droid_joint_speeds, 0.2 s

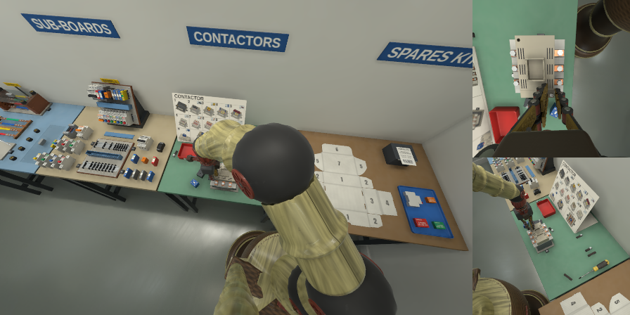R joints -62 13 37 94 0 36 132, 277 469 132, 0 0 -100, -94 -34 0, 15. Torso joints 261. Camera 33 225 933, 43 20 -88, 43 -90 0

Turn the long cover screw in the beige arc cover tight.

[0.01, 0.03, -0.01, -0.04, 0.00, 0.03, -2.21, 0.89, 0.000]
